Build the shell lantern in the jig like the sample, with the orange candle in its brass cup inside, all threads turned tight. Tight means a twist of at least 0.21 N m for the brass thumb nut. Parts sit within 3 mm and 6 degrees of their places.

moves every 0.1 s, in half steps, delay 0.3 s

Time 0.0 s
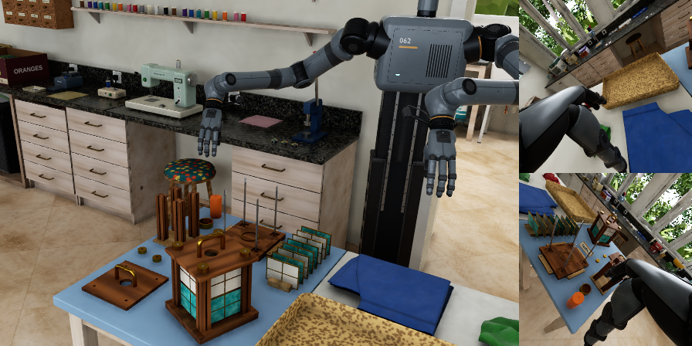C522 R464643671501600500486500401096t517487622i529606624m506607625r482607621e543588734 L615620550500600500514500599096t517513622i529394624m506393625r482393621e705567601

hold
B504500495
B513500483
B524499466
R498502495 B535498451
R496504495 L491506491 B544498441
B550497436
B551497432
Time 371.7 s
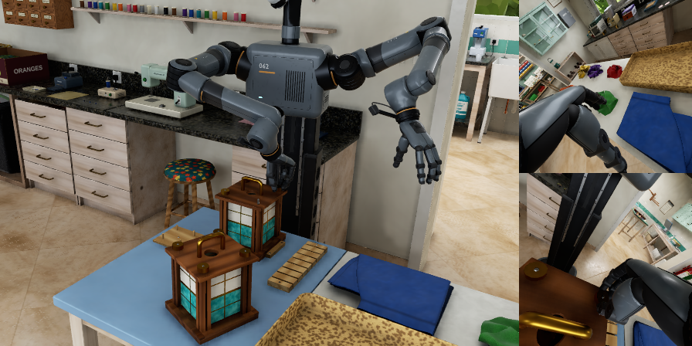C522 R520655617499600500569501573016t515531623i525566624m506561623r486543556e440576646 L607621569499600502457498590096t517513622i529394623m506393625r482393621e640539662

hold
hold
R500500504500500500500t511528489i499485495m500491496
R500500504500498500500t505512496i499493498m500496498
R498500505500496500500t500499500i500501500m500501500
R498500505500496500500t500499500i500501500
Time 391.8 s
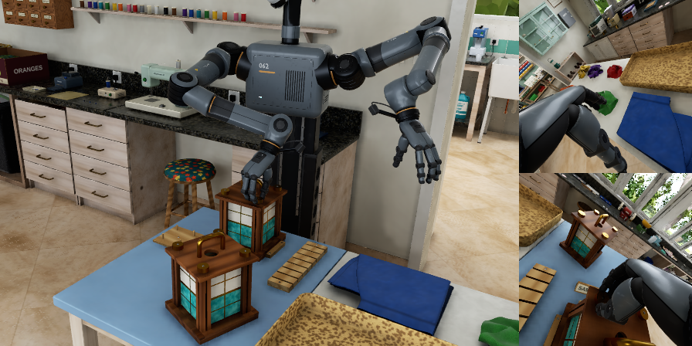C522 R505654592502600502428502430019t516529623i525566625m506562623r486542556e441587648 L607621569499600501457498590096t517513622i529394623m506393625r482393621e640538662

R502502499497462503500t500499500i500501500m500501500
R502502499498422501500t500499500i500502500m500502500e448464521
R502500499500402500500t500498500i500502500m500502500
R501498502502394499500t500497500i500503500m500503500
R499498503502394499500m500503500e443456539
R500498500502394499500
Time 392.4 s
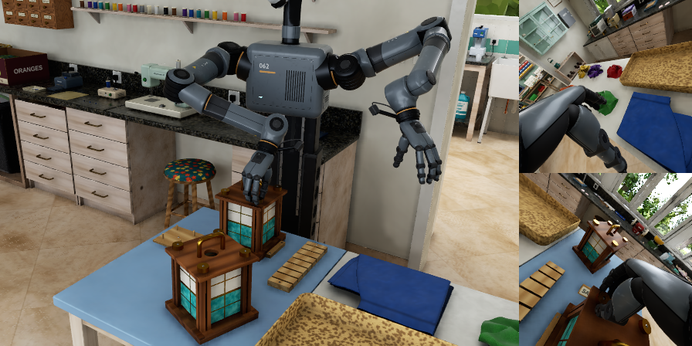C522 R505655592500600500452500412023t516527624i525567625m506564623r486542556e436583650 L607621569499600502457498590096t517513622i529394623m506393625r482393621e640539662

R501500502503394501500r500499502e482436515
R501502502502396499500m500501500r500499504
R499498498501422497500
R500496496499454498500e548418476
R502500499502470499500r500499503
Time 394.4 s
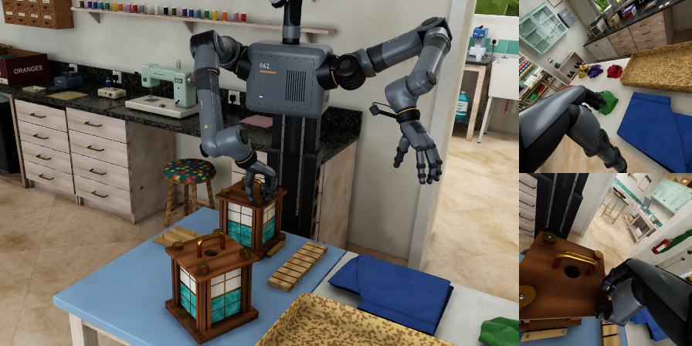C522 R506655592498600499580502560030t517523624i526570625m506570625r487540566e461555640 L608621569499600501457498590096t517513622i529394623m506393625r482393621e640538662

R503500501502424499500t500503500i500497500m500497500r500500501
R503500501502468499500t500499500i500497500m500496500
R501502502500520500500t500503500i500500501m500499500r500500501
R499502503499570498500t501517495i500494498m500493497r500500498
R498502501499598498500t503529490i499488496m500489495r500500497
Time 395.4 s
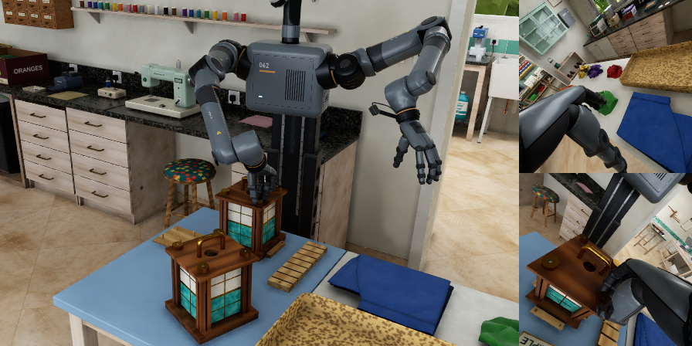C522 R505655592498600499558502581018t515529622i525564624m506564623r487540564e458571639 L607621569499600502457498590096t517513622i529394623m506393625r482393621e640538662

R501498502498606496500t506520494i499492498m500491497
R501498502499606498500t505518495i499493498m500493497r500500497
R501500502499600498500t504515495i499493498m500493497r500501497
R503500503497590497500t503514496i499494498m500494497
R505498502497590499500t503512497m500494498
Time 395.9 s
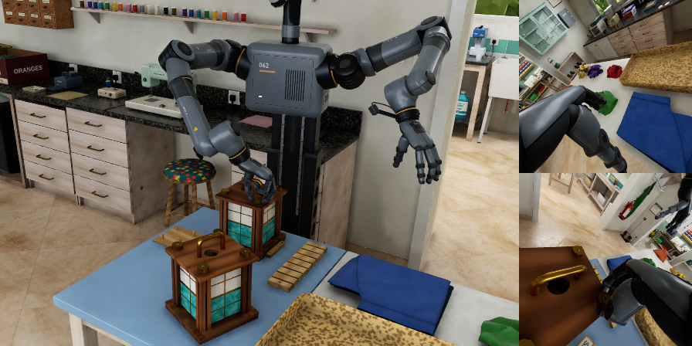C522 R505655592498600500600502493019t515529623i525565624m506564624r487540560e435561649 L607621569499600502457498590096t517513622i529394623m506393625r482393621e640538662

R505498502499600498500t503514496m500493497r500501499
R504498500499606498500t504517495i499493498m500492497
R504498500498608501500t504518495r500501499
R502496499497602503500t504520494i499492498m500490497
R499496498496594502500e618476503
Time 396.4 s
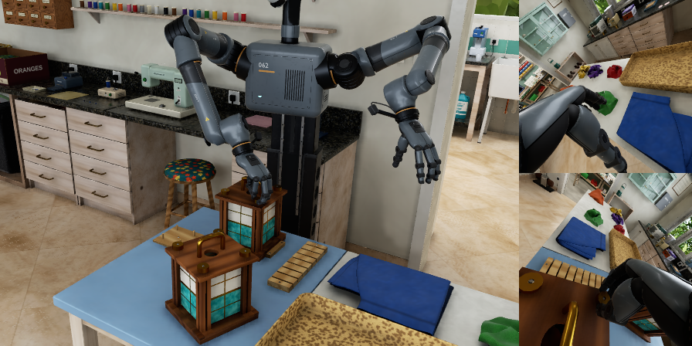C522 R505655592500600501555501416020t516529623i525564624m506564624r487541557e445541650 L607621569500600502457498590096t517513622i529394623m506393625r482393621e640538662

R501496497496594502500e562506496
R501498497496600502500t504518495m500491497e506540480
R498500501499590503500t503512497i500495499m500494498e486552474
R498498501501552502500t501503499i500499499m500498499
R500500500501502502500t500499500i500501500m500501500
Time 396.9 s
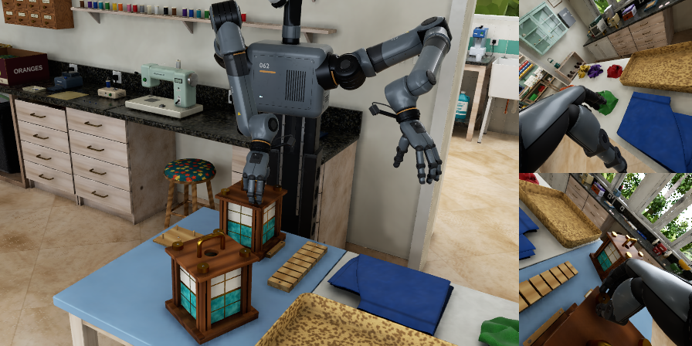C522 R505655592501600500464500407019t516529623i525564624m506564624r486542556e475531648 L608621570499600501457498590096t517513622i529394623m506393625r482393621e640538662

R501500502501448502500t500499500i500502500m500502500e436510500
R501498502501412502500t500499500i500502500m500502500e391518506
R496502502502398499500t500498500i500503500m500502500e382522516
R496502502502392499500t500497500m500502500
R501500502500392500500i500501500m500502500
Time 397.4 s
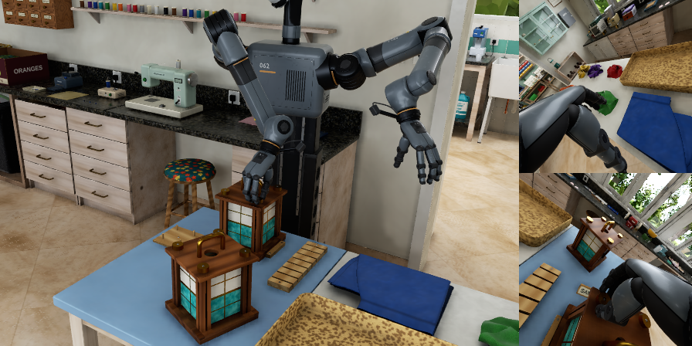C522 R506655592499600500443500418023t516526623i525565624m506566625r486542556e467539644 L608621569499600502457498590096t517513622i529394623m506393625r482393621e640538662

R503500501500392500500i500501500m500502500r500499504
R501500502502392499500m500502500r500499505
R498500501502396499500i500502500r500498506
R496500500502406499500r500499505
R496500502502410499500t501500500r500499505e490538493
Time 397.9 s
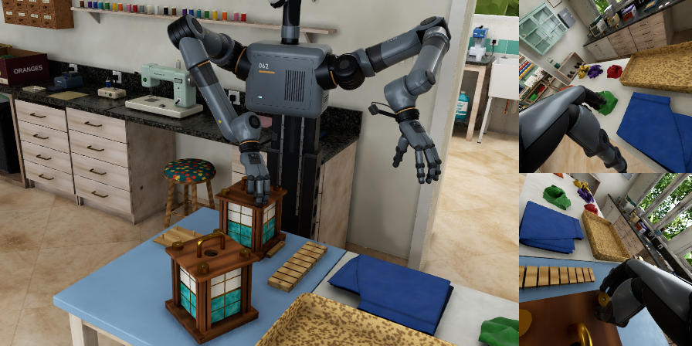C522 R506655592499600500538500408028t516524623i525568624m506568625r487542557e442544650 L607621569499600501457498590096t517513622i529394623m506393625r482393621e640538662

R500500500502406499500
R500500500503400501500
R502500499503394501500i500500501r500500501
R502500499503392501500
R502498499502394499500
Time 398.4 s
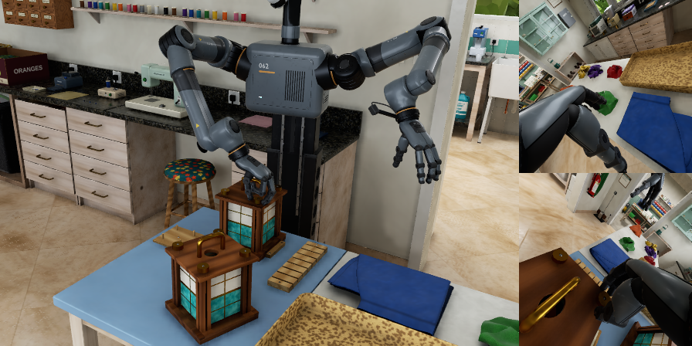C522 R505655592498600499597501475030t517523623i526570624m506570625r487540565e437553650 L607621569499600501457498590096t517513622i529394623m506393625r482393621e640538662

R502498499500394500500
R503498501501392502500e590552475
R503498503502392504500t500503500i500498500m500498500e587558483
R503500501503394501500t500504499i500496499m500498499
R502500499503408501500t500499500i500498499m500499500
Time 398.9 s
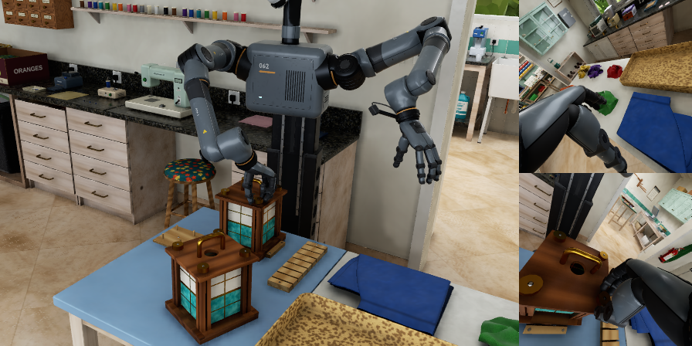C522 R505655592499600498573502569030t517523623i526570625m506570625r487540566e455565640 L607621569499600501457498590096t517513622i529394623m506393625r482393621e640538662

R504500500501448502500t500503500i500496500m500496500
Rt500506499i500497499m500497499
R501498502t502522494i499490497m500490496r500500498
Rt503531488i499485495m500487494r500500497
hold
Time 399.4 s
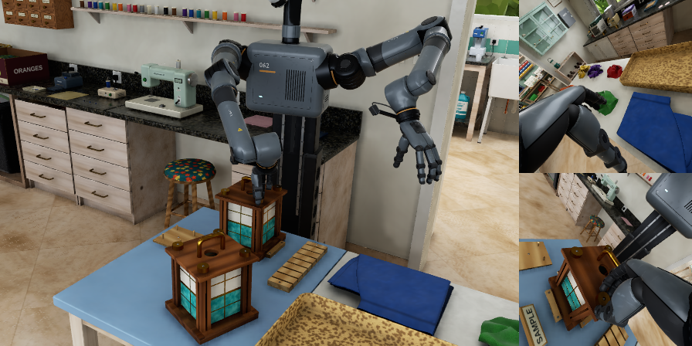C522 R505655592500600498498502600026t517525623i525567624m506568624r487540566e473574638 L608621569499600502457498590096t517513622i529394623m506393625r482393621e640538662

Rt504532487i499485495m500487495r500500497
R502498504500514500500t504529488i499486495m500488495r500500497
R502498504500552500500t504527490i499487496m500489496
R502500504499588498500t504523491i499489496m500491496r500500497
R501500502499604498500t503520493i499490497m500492497e411474512
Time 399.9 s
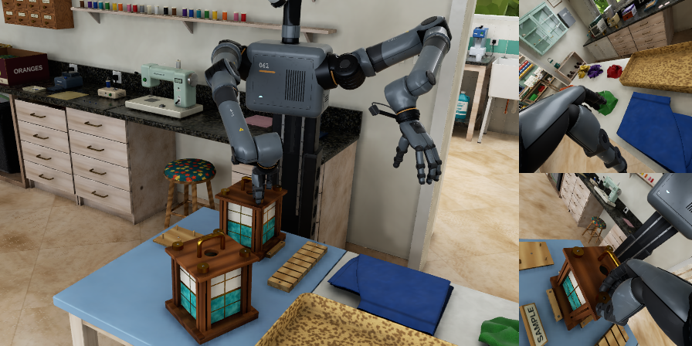C522 R505655592499600498497502600018t517530623i525564624m506564623r487540563e474574638 L607621569499600502457498590096t517513622i529394623m506393625r482393621e640538662

R501500502499608498500t503518495i499492498m500494498r500501497
R501500502500608500500t503516495
R501500502500608500500t503515495i499493498m500495498r500501498
R501500502497608499500t503514496r500501499e418454537
R501500502497606499500t503515496r500501499
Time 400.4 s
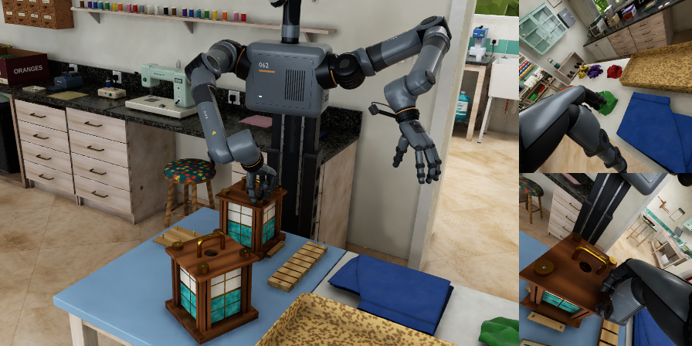C522 R505655592498600499568502573019t516529623i525564624m506564623r487540559e456570640 L607621569499600501457498590096t517513622i529394623m506393625r482393621e640538662

R501500502500606500500t503518495i499492498m500494498r500501499
R501500502500602500500t503520494i499491498m500493498r500501499
R501500502498594501500
R503500501498590501500t503520494i499489497m500491497
R504500500500596500500t503518494i499490497
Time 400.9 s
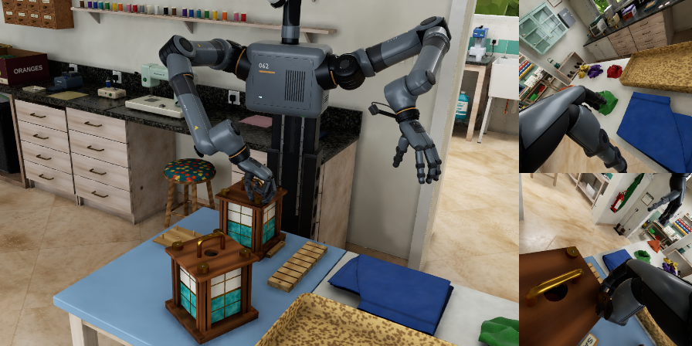C522 R505655592497600502598503481019t517529623i525564624m506564623r487542557e436558649 L607621569499600502457498590096t517513622i529394623m506393625r482393621e640538662

R504500500500602500500t503517495i499491497m500492497
R502498499499606503500t504516496i499493498m500493498
R500498500498606505500t504515496m500494498
R500498500498598505500i500494498
R499498498497592503500t504514496m500495498e609484503
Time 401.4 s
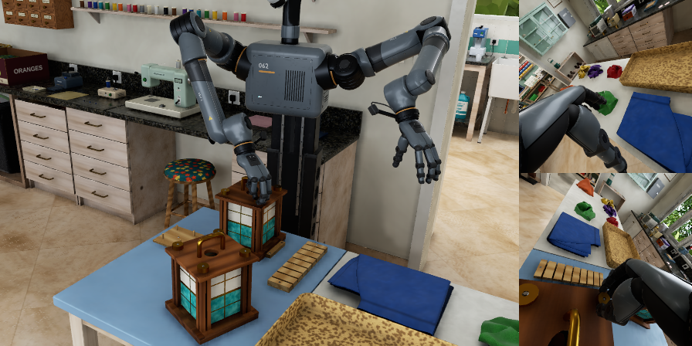C522 R506655592500600504545503411019t515529623i525563624m506564623r486543556e449539649 L607621569500600502457498590096t517513622i529394623m506393625r482393621e640538662

R499498498496596502500t503513497i500494499e549516491
R499500498499600503500t503511497i500496499m500496499e490550474
R498500501502568504500t501504499i500498499m500498499e476548476
R499500503t499500500i500500499m500501500
R500500500501468502500t499499500i500501500e472498502
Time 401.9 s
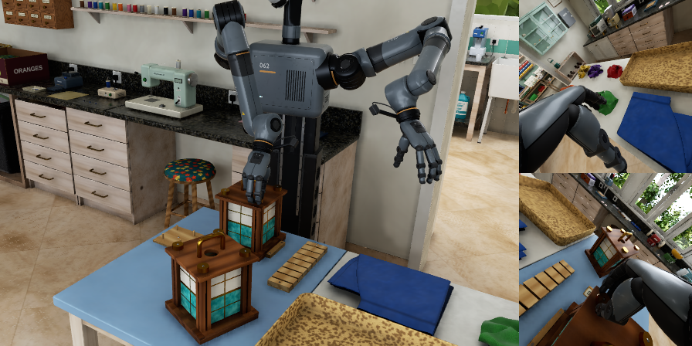C522 R505655592502600502454503411019t516528623i525564624m506564624r486543556e477532647 L608621570499600501457498590096t517513622i529394623m506393625r482393621e640538662

R501500502502422499500t500499500i500502500m500502500e414508504
R497500503501400497500t500498500i500503500m500502500e388516509
R495502502501394497500t500497500i500503500m500503500e383524518
R498502501501392497500i500502500
R503502501501392497500m500501500
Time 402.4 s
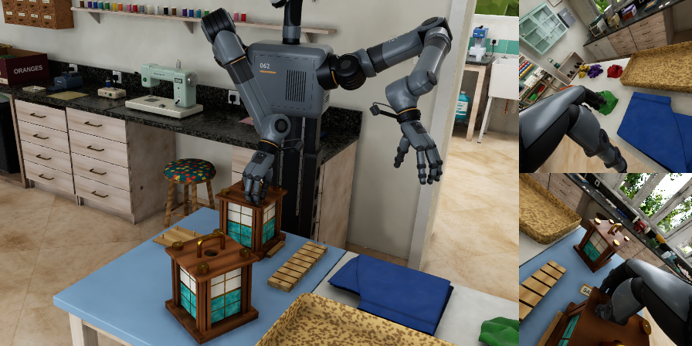C522 R506655592500600503452503412023t516526624i525565624m506566624r486543556e465538645 L608621569499600501457498590096t517513622i529394623m506393625r482393621e640538662

R503500501499392498500r500499503
R501498502499392498500i500501500m500501500r500498506
R498500501501400497500r500498508
R496500500502410499500e492534493
R498500501502408499500i500501500r500499504
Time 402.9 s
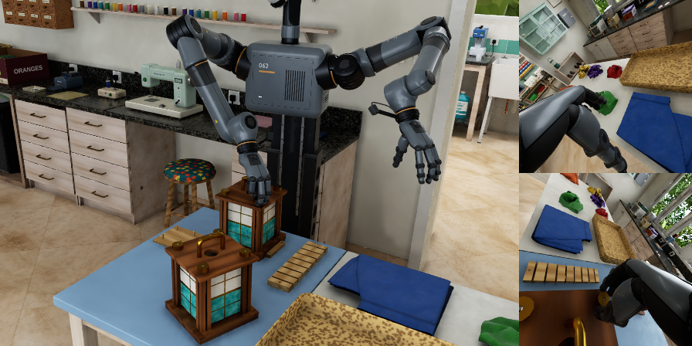C522 R506655592498600503549503413029t516524623i525568624m506569624r486543557e441544650 L607621569499600502457498590096t517513622i529394623m506393625r482393621e640538662

R498502501502400499500r500500503e522540477
R500500500502396499500t501500500
R502498499502394499500
R502500499502392499500e565562464
R500500500502392499500
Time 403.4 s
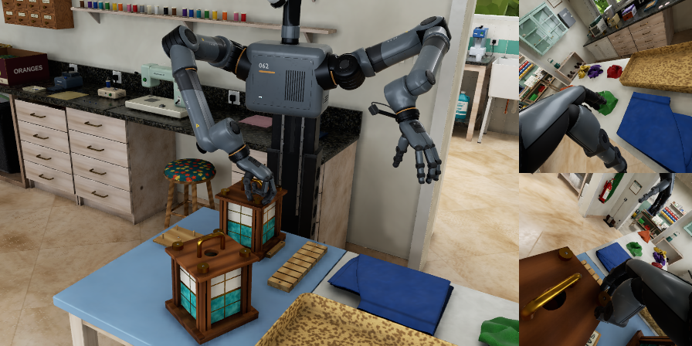C522 R505655592497600500599503487030t516524623i526570624m506570624r487540565e441553648 L607621569499600501457498590096t517513622i529394623m506393625r482393621e640538662

R498500501502394499500e577562476 Le500500500
R501498502503392501500t500502500e578566482 Le500498500
R501500502501392502500
R501500502501396502500t501511498i500496500m500496499r500500498
R503498501501430502500t500501500i500498500m500498500r500499500
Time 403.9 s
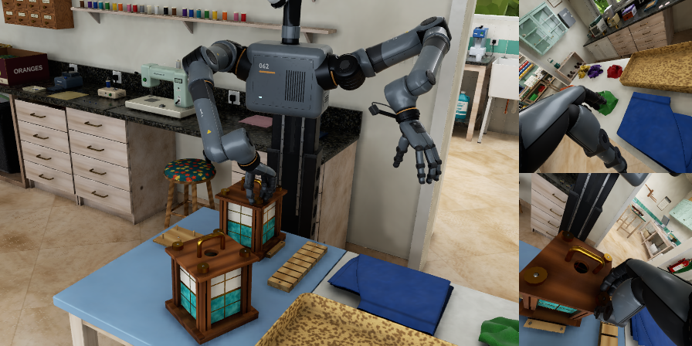C522 R505655592499600498564502577030t517523624i526570624m506570624r487541567e458567640 L607621569499600501457498590096t517513622i529394623m506393625r482393621e640538662

R503498501501472502500t500508498i500497499m500497499r500500499e528498498
Rt501516495i500494498m500494498r500500498e515488500
R499500503500500500500t502526491i499490497m500490496r500500497
R499500503500502500500t504536483i499485495m500486494r500500497
R500500504500530500500t504535484r500500497
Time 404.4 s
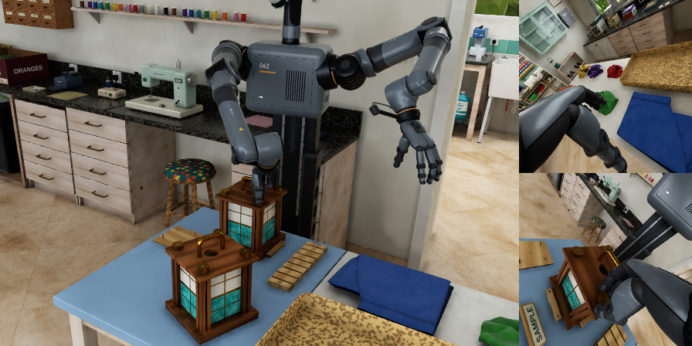C522 R506655592500600498497502600024t518527623i525567624m506567624r487540566e474574638 L608621569499600502457498590096t517513622i529394623m506393625r482393621e640538662

R500500504500572500500t504536484i499484495m500485494r500500497
R501500506500598500500t505534484r500500497e427476503
R502500504500606500500t505533486i499485496m500486495r500500497
R502500504500608500500t506530488i499488497m500488496
R503500503498608501500t505526490i499490497m500489496r500501498
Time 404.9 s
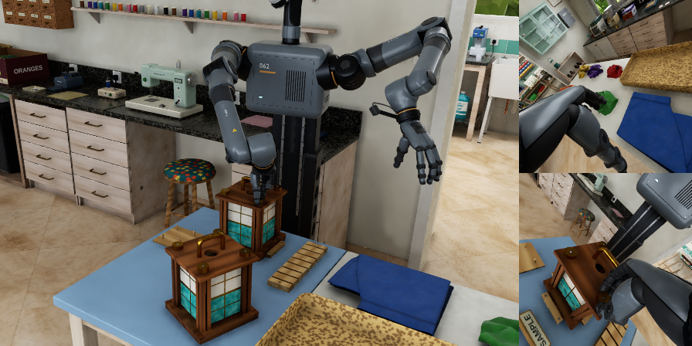C522 R505655591499600498522502597018t517531622i525565623m506565623r487540561e469572638 L608621569499600502457498590096t517513622i529394623m506393625r482393621e640538662

R503500503498608501500t505522492i499492497m500491497
R503500501499608498500t504518494i499494498m500493498r500501499e426456536
R503500501499606498500t504516495i500495498m500495498r500501499
R503500501498606501500t503515496i500495499r500501499
R503500501498600501500t503516495i499494499m500494498r500501499
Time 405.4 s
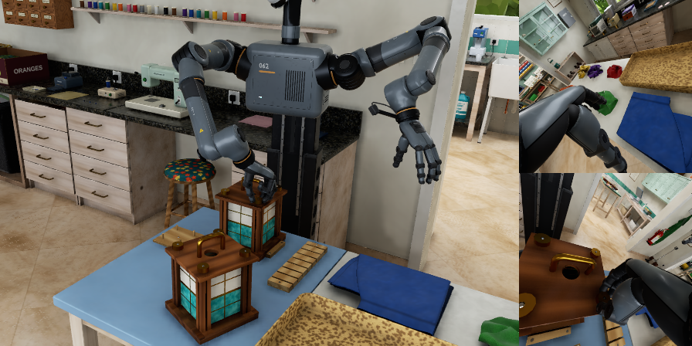C522 R505655592497600500594503533018t516530623i525565624m506565623r487541558e446562644 L607621569499600502457498590096t517513622i529394623m506393625r482393621e640538662

R503500501499590498500t503520493i499492498m500492497
R504500500500592500500t503522492i499491497m500491497
R504500500500600500500t503523492i499489497m500490497
R504500498498606501500
R503498497496608502500t504524492e568472485
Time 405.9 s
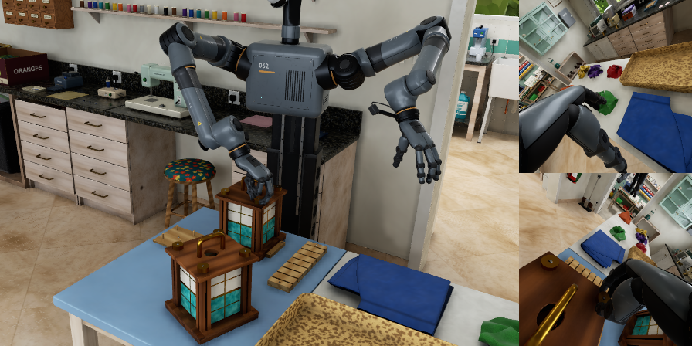C522 R505655592498600502582503443019t517530623i525565624m506565623r486542557e437549651 L607621569499600502457498590096t517513622i529394623m506393625r482393621e640538662

R501500497497608503500e536510482
R499502498502608504500t505522493i499493498m500492497
R497502499501608502500t504520494i499494498m500493497
R497502499499606503500t504517495m500494498
R498502501500580504500t502516495i500494498m500495498
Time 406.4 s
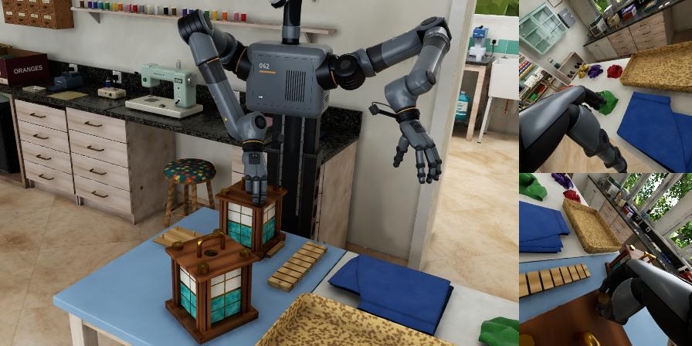C522 R505655592501600502497502400018t516529623i525564624m506564623r486543556e452540647 L608621570499600501457498590096t517513622i529394623m506393625r482393621e640538662

R499502503501536502500t502515496i500495499
hold
R498502501500502500500t503517494i499492498m500493497
Rt502519494m500492498
R500500500500500500500t502518494m500493498
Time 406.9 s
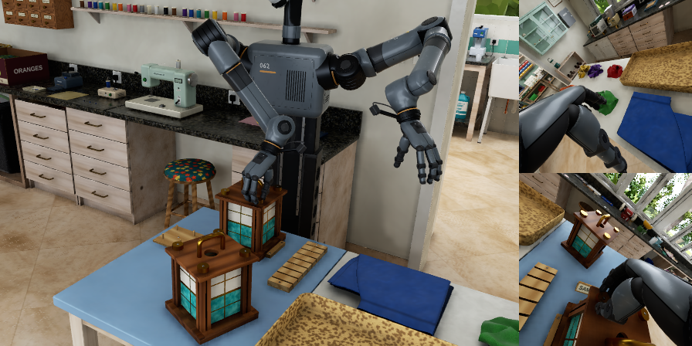C522 R506655592501600503429503429019t518530623i525565624m506565624r486543556e463545642 L608621569499600502457498590096t517513622i529394623m506393625r482393621e640538662

hold
hold
hold
hold
hold
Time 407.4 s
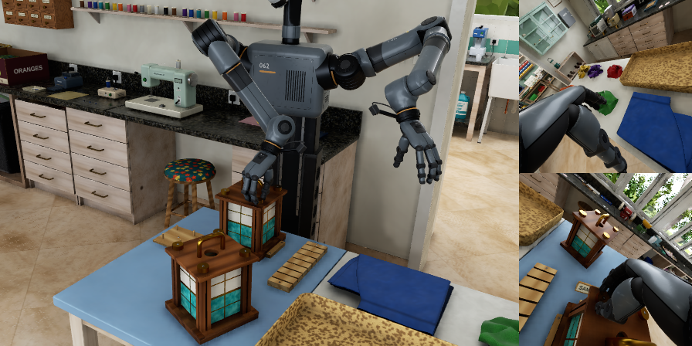C522 R506655592501600503429503430019t518530623i525566624m506565624r486543556e463546642 L608621569499600502457498590096t517513622i529394623m506393625r482393621e640538662

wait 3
R498500501498500501500t501512497i500494499m500495498
R498500501495492502500t500503500i500499500m500499500
R497500499496454502500t500499500i500501500m500501500
R499502498498416501500t500499500i500502500m500502500e455476518
R498502501500398500500t500499500i500503500m500502500
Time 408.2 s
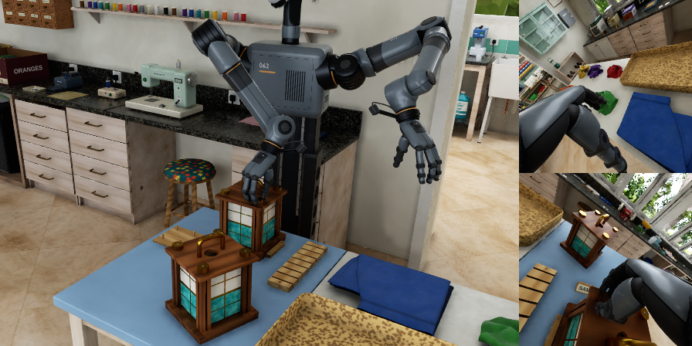C522 R505655592501600501429501429019t518530623i525566624m506565624r486543556e463546642 L607621569499600501457498590096t517513622i529394623m506393625r482393621e640538662

R496502502503394501500t500499499i500503500m500503500e430490525
R498500501502392499500t499499499i500501500m500502500
R500500500502392499500
R498500501500392500500i500499500
R498500501500394500500
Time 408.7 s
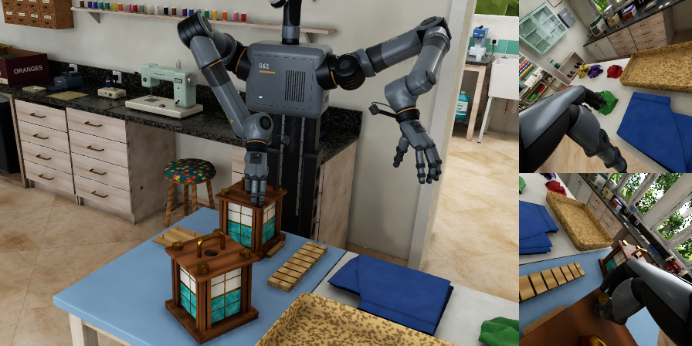C522 R506655592499600500504500400025t519527623i526569624m506568624r486543556e451542647 L607621569499600501457498590096t517513622i529394623m506393625r482393621e640538662

R498502501502404499500
R498500501502410499500t500499500i500501500r500499504
R499500498502406499500m500501500r500499505e502542486
R501500497502400499500t499498500r500499505
R500500500503396501500t499498501r500499506
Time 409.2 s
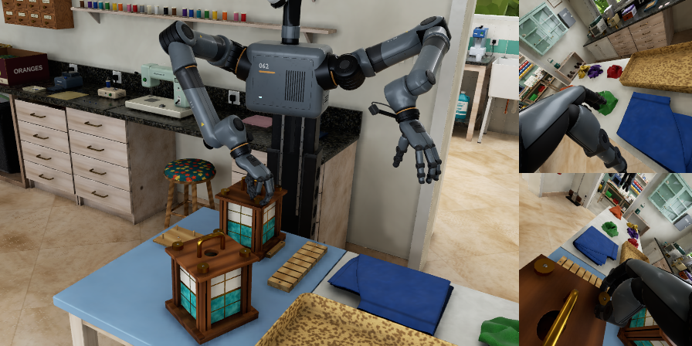C522 R505655592498600499585501447026t518526623i525568624m506569624r486543557e437549651 L607621569499600501457498590096t517513622i529394623m506393625r482393621e640538662

R502498499503394501500i500501501r500499505
R502498499501392502500i500501500r500499504
R503500501501392502500
R504498500503392501500r500500501
R503498501503394501500t500503500i500498500m500498501e586560481
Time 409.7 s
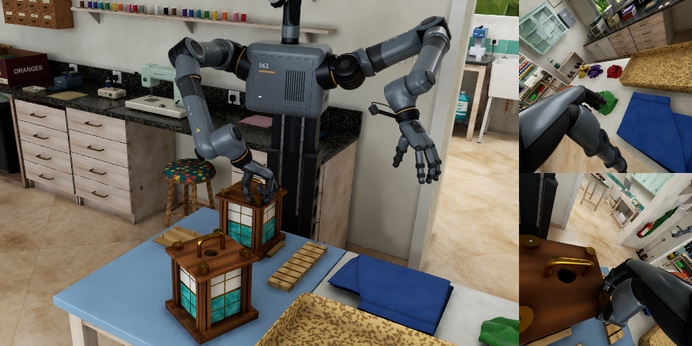C522 R505655592499600498592502540030t517523624i526570625m506570624r487540565e445560644 L607621569499600501457498590096t517513622i529394623m506393625r482393621e640538662

R503498501501394502500t500505499i500499500m500499500
R500500500501402502500t501513497i500495499m500495499r500500498
R503498501501438502500t500504500i500497500m500496500r500500501
R503498501501486502500t500498500i500496500r500500501
R503500503500542500500t499501500i500501500m500500501r500500501
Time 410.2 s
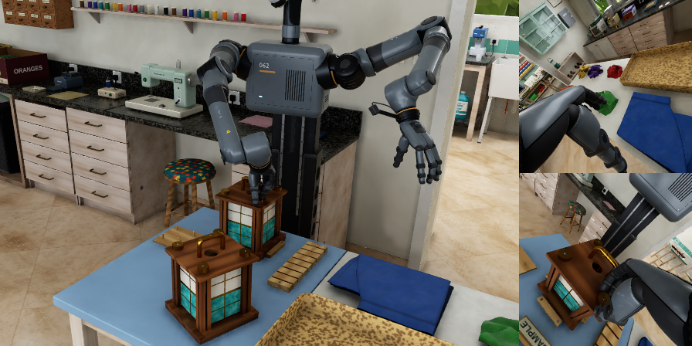C522 R505656592500600498515502599026t517526623i526569624m506568624r487540566e467573638 L607621569499600501457498590096t517513622i529394623m506393625r482393621e640538662

R502500504499584498500t501517495i500494498m500494497r500500498
R498500501499602498500t503530489i499488496m500488494r500500497
R498500501499606498500t504531488i499487496m500487494r500500497
R500498504499606498500t505530488i499485495m500488495r500500497e400462526
R500498504499606498500t506528490i499486496m500489496r500500497
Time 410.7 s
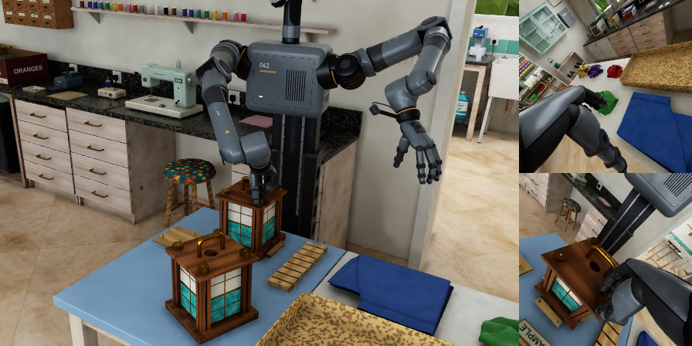C522 R506656592499600498539502592020t516528623i525565624m506563623r487540566e466573638 L608621569499600502457498590096t517513622i529394623m506393625r482393621e640538662

R500498504499608498500t506526490i499487496m500490496r500500497
R502500504498608496500t506523492i499489497m500491497r500500497
R502500504498606496500t505519494i499491498m500493498r500500497
R502498504499602498500t505516495i499493498m500495498
R502500504499594498500t505513496i499494498m500496498r500501498
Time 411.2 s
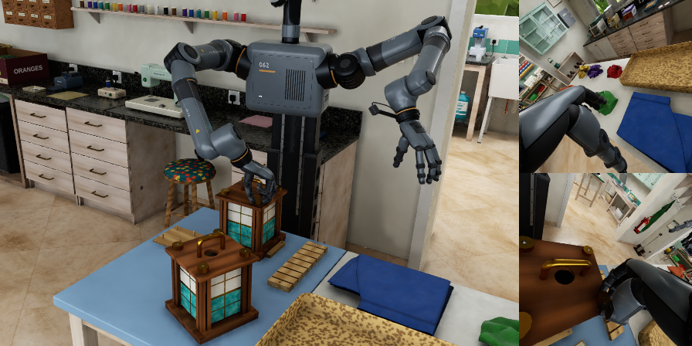C522 R505655591498600499599502514018t515530623i525565624m506563623r487540561e441564646 L607621569499600502457498590096t517513622i529394623m506393625r482393621e640538662

R503500503499588498500t504511498i500495499m500497499r500501498
R506498504499594498500t503510498i499494499
R507498501498602501500t503514496i499492498m500495498r500501499e596418483
R506498499498606501500t504515496e596442483
R504498498498606501500t504514496i500495498m500497498r500501499e565482484
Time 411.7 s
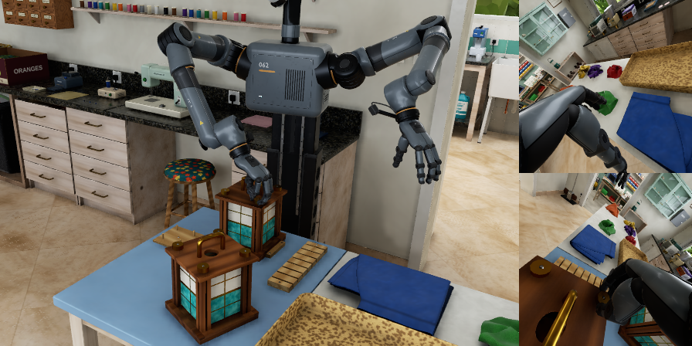C522 R505655592500600500571500430019t516529623i525566624m506563624r487541558e436550651 L607621569499600502457498590096t517513622i529394623m506393625r482393621e640538662

R502500499499606503500t505513497m500498499e535520480
R500500500499606503500t505512497i500496499
R500500500499606503500t505513496i499495499
R502500499499600503500t502511497
R502500499499562503500t500504499i500498499m500499500
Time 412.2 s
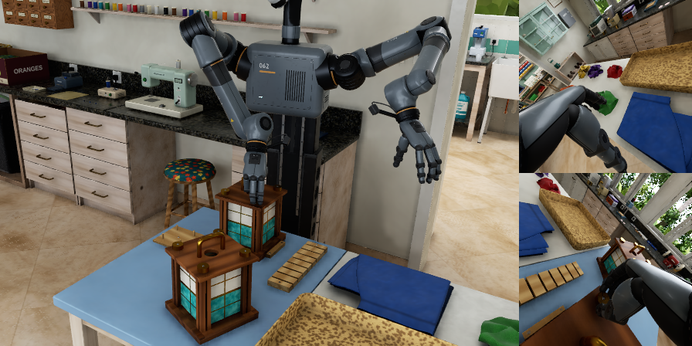C522 R505655592501600500479501402019t516529623i525565624m506563623r486542556e453541647 L607621570499600501457498590096t517513622i529394623m506393625r482393621e640538662

R502500499501512502500t499499500i500500499m500501500e514498498
R501500497500458500500t500498500i500501500m500501500
R501500497500416500500t500498500i500502500m500502500
R501500502501398502500t500498500i500503500m500503500e440478523
R501500502501392502500t500498500i500502500
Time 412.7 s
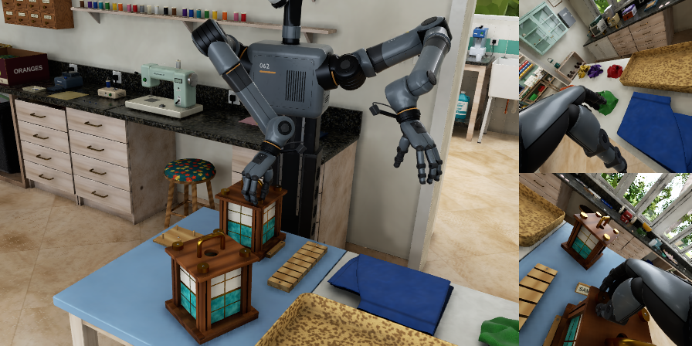C522 R505656592500600500434500425021t516528623i525567624m506564624r486542556e463546642 L608621569499600502457498590096t517513622i529394623m506393625r482393621e640538662

R500500500500392500500i500499500e428500526
R500500500502392499500m500501500r500500501
R498500501502392499500t500499500i500500501m500502500r500499505
R496502500500396500500r500497506
R496502500500404500500t501499500i500502500r500498507
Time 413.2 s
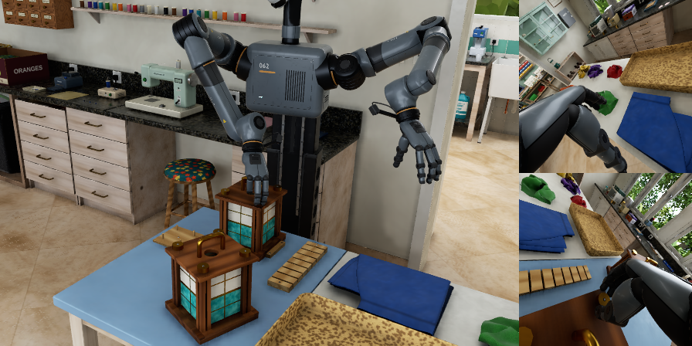C522 R506655592499600500525500403027t516525623i525568624m506567624r486542556e447542648 L607621569499600501457498590096t517513622i529394623m506393625r482393621e640538662

R498500501502410499500i500501500m500501501r500499505
R499498498502406499500m500501501r500500504
R501500497501400502500
R501500497501396502500
R501500497503394501500r500500501
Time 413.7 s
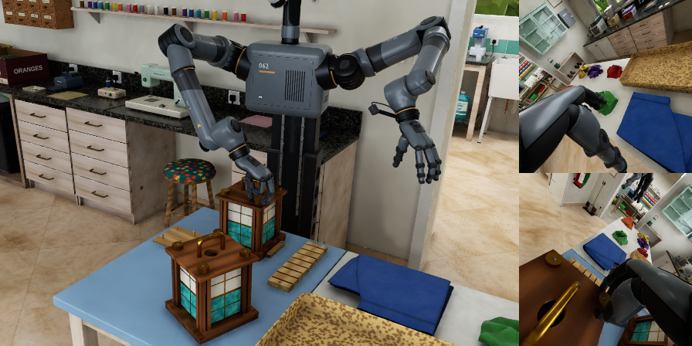C522 R505655592499600499593501463029t517524623i526569625m506569624r487540564e436551651 L607621569499600501457498590096t517513622i529394623m506393625r482393621e640538662

R502498499502394499500
R502498499502394499500
R502498499501392502500e589554473
R504500500501392502500t500502500i500498500m500498500e588560482
R504500500501394502500t500503500
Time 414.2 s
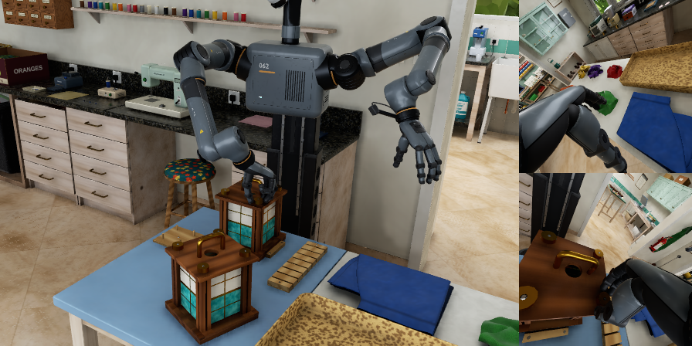C522 R505656592500600498582501557030t517524623i526570625m506570625r487540566e449562642 L607621569499600501457498590096t517513622i529394623m506393625r482393621e640538662

R503500501501402502500t501511498i500494499m500494498r500501498
R503498501501438502500t500499500i500496500m500496500r500501500
Rt500511497i500495498m500495498r500500499
Rt502525491i499489496m500490496r500500498
Rt504537485i499484494m500485493r500500497
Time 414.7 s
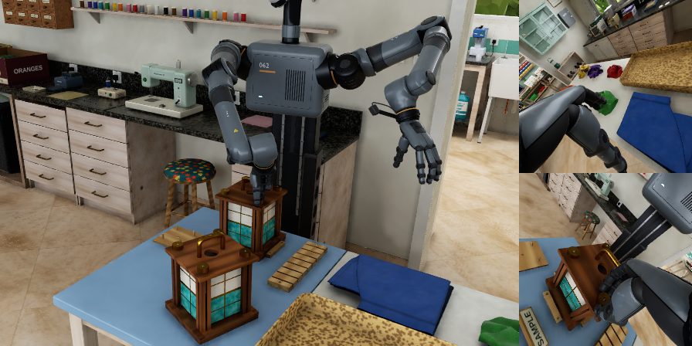C522 R505656592500600498501502600023t518526623i525566624m506566624r487541566e471574638 L607621569499600502457498590096t517513622i529394623m506393625r482393621e640538662

Rt504535486m500487494r500500497
Ri499484495m500486494r500500497
R502498504500508500500t505531488i499485496m500487495r500500497
R502498504500544500500t504527490i499487496m500489496
R502500504500584500500t504523492i499489497m500491497r500500497
